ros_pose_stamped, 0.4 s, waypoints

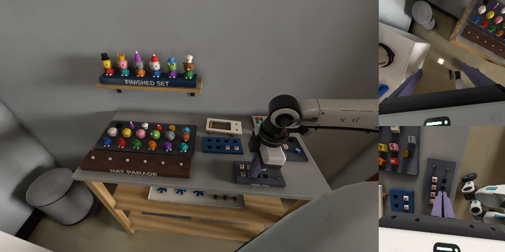R 300 -371 38, 1 0 -100, -83 56 -1, 3. L 506 304 311, 0 0 -100, 0 -100 0, 128. Base. Head -29 42. Camera 141 -38 519, 65 -36 -67, -48 -88 0
right_pose: {position: {x: 0.2998, y: -0.3709, z: 0.0381}, orientation: {x: -0.471, y: 0.882, z: -0.004, w: 0.003}}
right_gripper: {position: 0.0029}
left_pose: {position: {x: 0.5061, y: 0.3039, z: 0.3111}, orientation: {x: 1.000, y: 0.001, z: 0.002, w: 0.001}}
left_gripper: {position: 0.1280}
base: {forward: 0.0000, left: 0.0000, turn_left: 0.000}
head: {pan: -0.500, tilt: 0.736}

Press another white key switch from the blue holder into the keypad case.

right_pose: {position: {x: 0.2997, y: -0.3711, z: 0.0381}, orientation: {x: -0.471, y: 0.882, z: 0.000, w: 0.001}}
right_gripper: {position: 0.0129}
left_pose: {position: {x: 0.5082, y: 0.3022, z: 0.3113}, orientation: {x: 1.000, y: 0.001, z: 0.000, w: 0.000}}
base: {forward: 0.0001, left: 0.0001, turn_left: 0.000}
